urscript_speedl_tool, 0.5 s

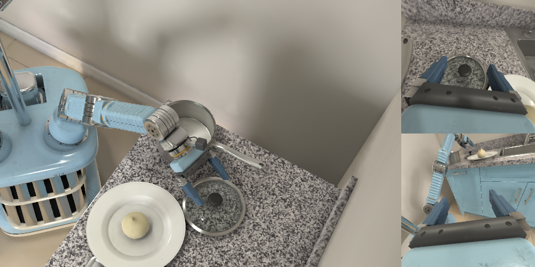R -694 1451 748, 98 17 -8, -8 1 -100, 94. L 115 1391 638, 62 54 -57, -68 0 -73, 94. Camera 2408, 5 86 50, 100 -6 0

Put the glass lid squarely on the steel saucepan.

speedl(in_tool([0.000, 0.000, 0.000, 0.00, 0.00, 0.00]), a=5) # right
rq_move(0) # right
speedl(in_tool([-0.005, -0.004, 0.011, 0.01, -0.01, -0.01]), a=5) # left
rq_move(1) # left
